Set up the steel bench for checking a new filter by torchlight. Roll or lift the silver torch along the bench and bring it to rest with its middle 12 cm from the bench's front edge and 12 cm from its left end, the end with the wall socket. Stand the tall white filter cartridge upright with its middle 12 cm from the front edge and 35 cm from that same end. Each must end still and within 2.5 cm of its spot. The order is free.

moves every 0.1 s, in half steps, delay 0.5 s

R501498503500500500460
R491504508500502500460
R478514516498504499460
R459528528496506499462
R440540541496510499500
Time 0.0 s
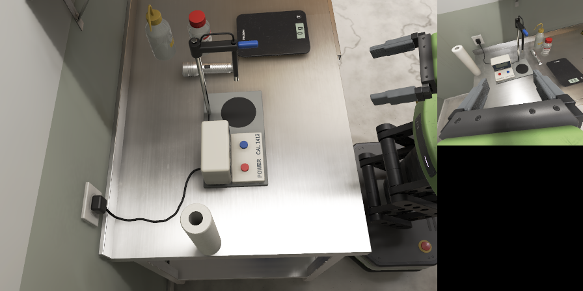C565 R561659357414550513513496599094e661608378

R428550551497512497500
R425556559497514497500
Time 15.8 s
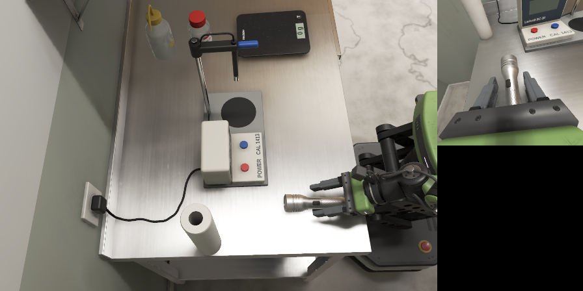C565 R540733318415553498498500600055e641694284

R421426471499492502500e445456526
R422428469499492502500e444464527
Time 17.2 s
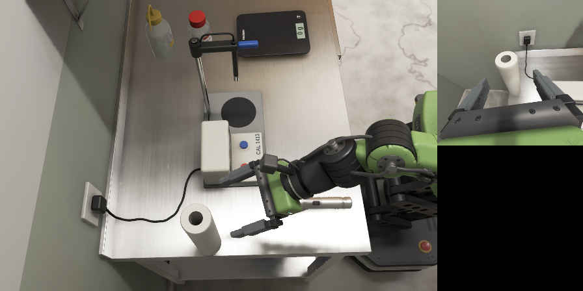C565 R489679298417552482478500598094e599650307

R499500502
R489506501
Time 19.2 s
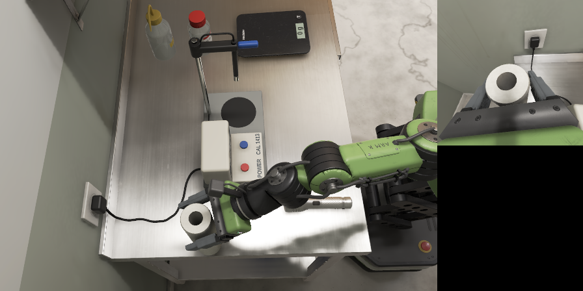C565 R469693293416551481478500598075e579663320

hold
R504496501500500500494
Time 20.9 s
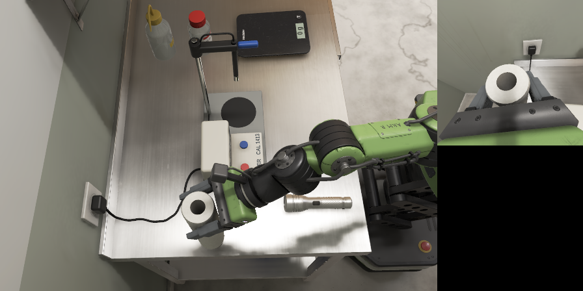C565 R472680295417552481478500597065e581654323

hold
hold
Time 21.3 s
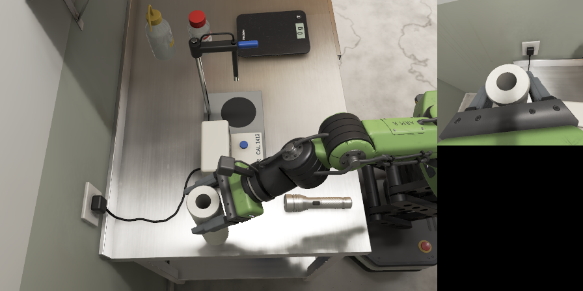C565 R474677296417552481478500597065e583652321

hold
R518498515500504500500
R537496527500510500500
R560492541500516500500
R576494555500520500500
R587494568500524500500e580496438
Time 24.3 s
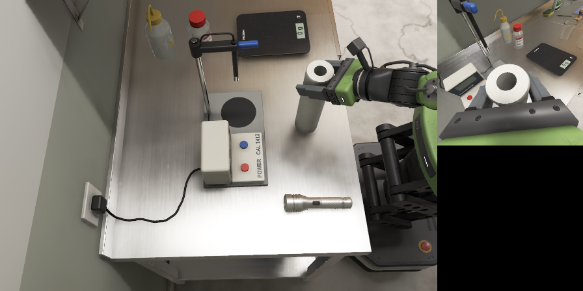C565 R536693379429551548556500583065e609651300

hold
hold
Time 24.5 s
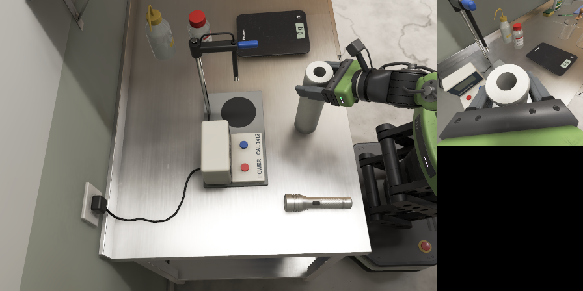C565 R536693379429551548556500583065e608652299

hold
R501498503500500500529
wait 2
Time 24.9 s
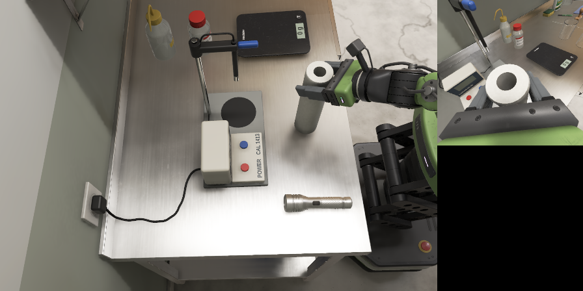C565 R536693380429551548556500583065e608652299

hold
hold
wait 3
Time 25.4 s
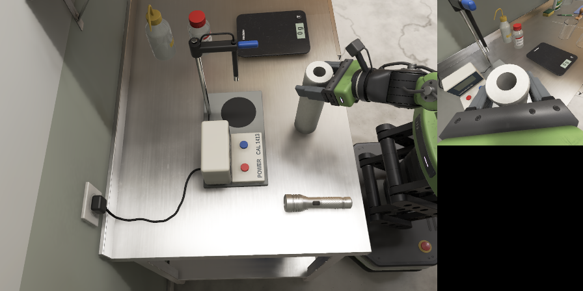C565 R536693380429551548556500583065e608652300

hold
Re513478506
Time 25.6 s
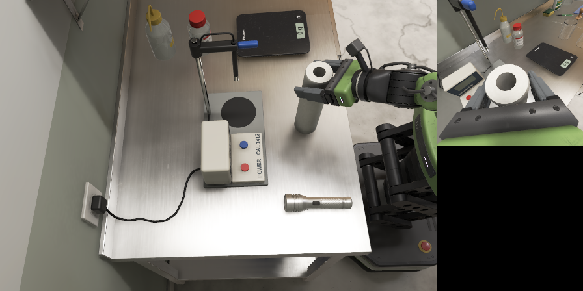C565 R536693380429551548556500583082e608652300

Re525452515
Re530440523
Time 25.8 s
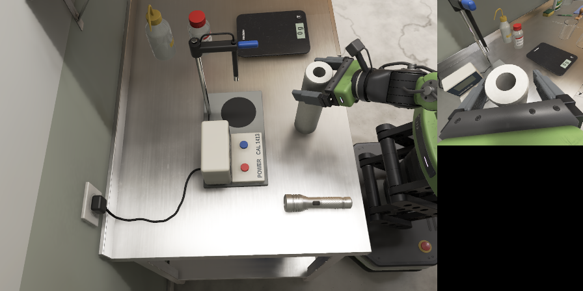C565 R536693380429551548556500583094e608652300

Re528438529
R504498501e524442534
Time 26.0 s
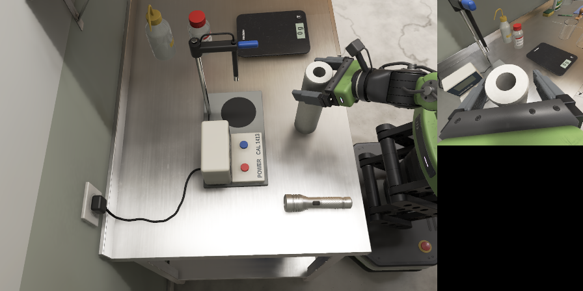C565 R536693380429551548556500583094e608652300

Re521444537
Re517448542
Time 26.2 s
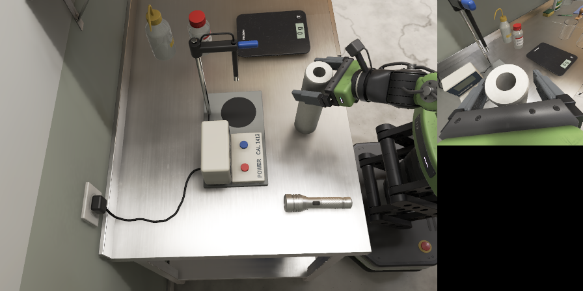C565 R536693380429551548556500583094e609650300

Re514450545
Re509454547
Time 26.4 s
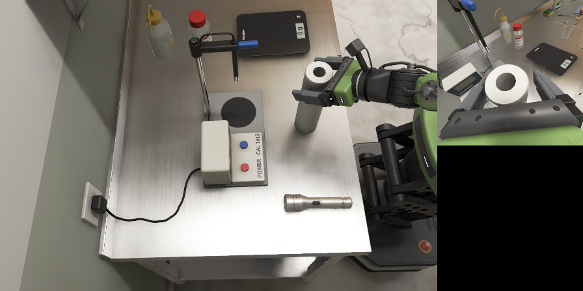C565 R536693380429551548556500583094e612644303

R501498503e506458551
Re502462551
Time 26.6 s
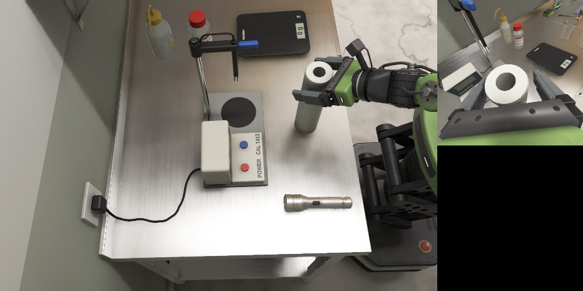C565 R536693380429551548556500583094e615637306

Re500466551
Re498470550
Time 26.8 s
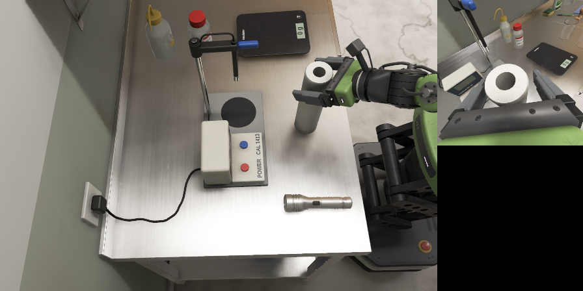C565 R536693380429551548556500583094e617631311

Re494474549
Re493478546
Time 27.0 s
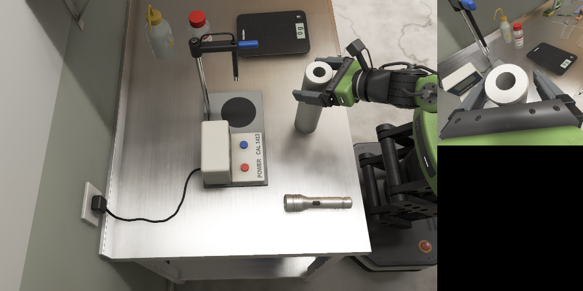C565 R536693380429551548556500583094e618626316

Re492482544
R506496500e498484537
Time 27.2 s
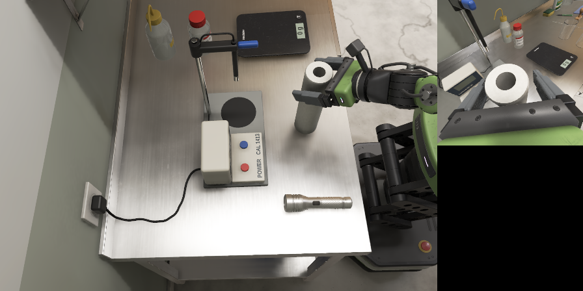C565 R536693379429551548556500583094e618622322

R515484493
R529472482
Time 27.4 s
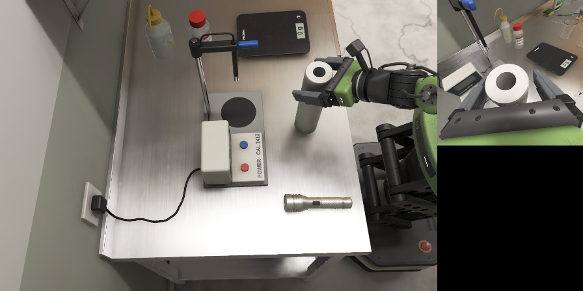C565 R536693379429551548556500583094e618617330

R543456474
R551442469
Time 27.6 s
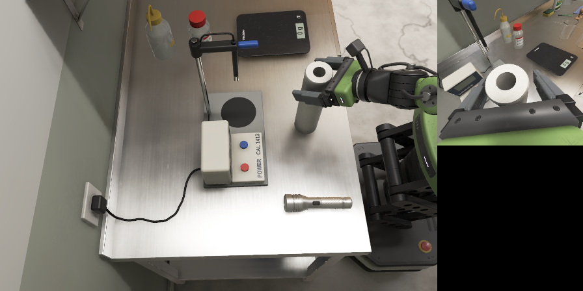C565 R536693379429551548556500583094e617616333

R556434466
R556432466
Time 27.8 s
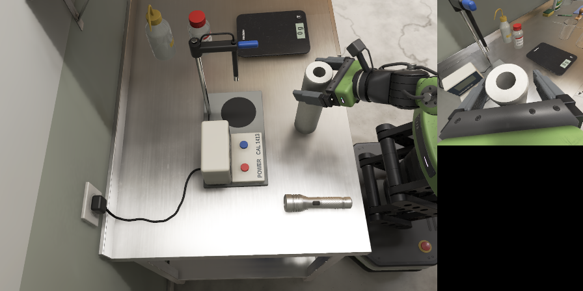C565 R537692379429551548556500583094e618614338

R548438470
R539448477
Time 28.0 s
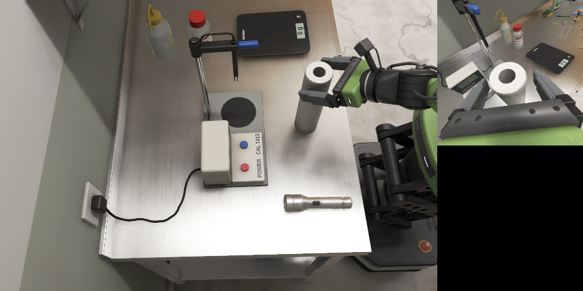C565 R540689377429551548556500583094e621612339

R527462484
R517476489
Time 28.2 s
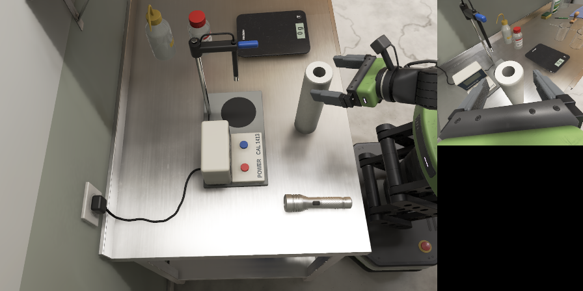C565 R546683373429551548556500583094e628609345

R508488496
hold
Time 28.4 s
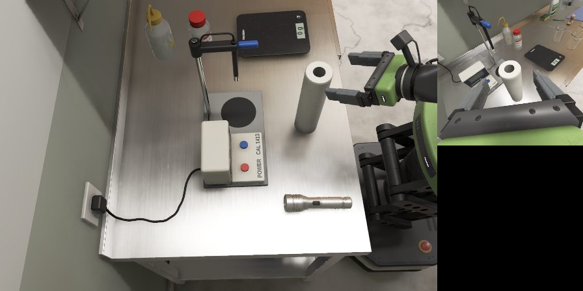C565 R552676369429551548556500583094e634606355

hold
R501498503
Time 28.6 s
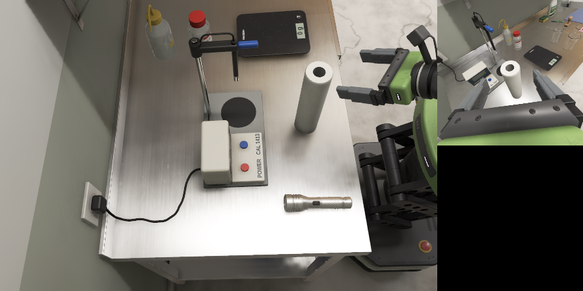C565 R556671367429551548556500583094e636605361

hold
hold
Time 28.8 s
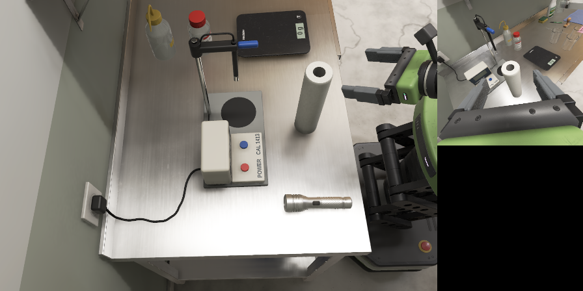C565 R557669365429551548556500583094e637605363

hold
hold
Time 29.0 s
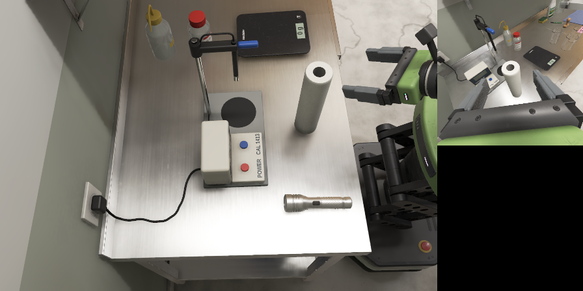C565 R557669365429551548556500583094e637605363

hold
hold
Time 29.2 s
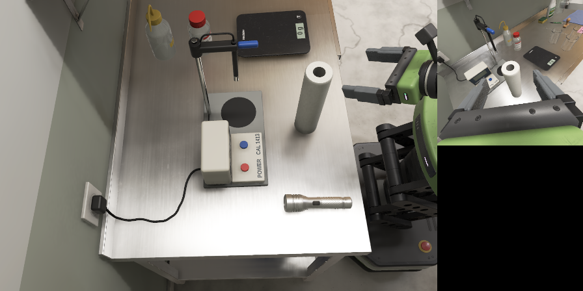C565 R557669365429551548556500583094e637605363

hold
hold
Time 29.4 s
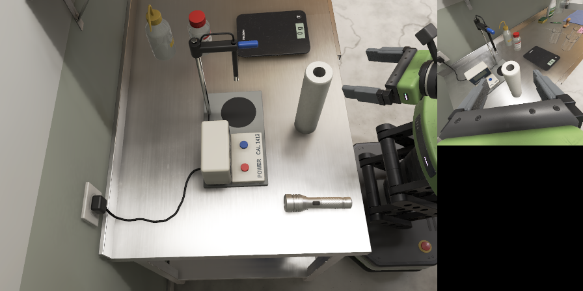C565 R557669365429551548556500583094e637605363

hold
hold
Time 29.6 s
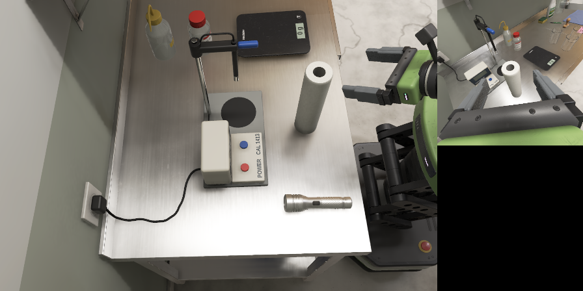C565 R557669365429551548556500583094e637605363

done
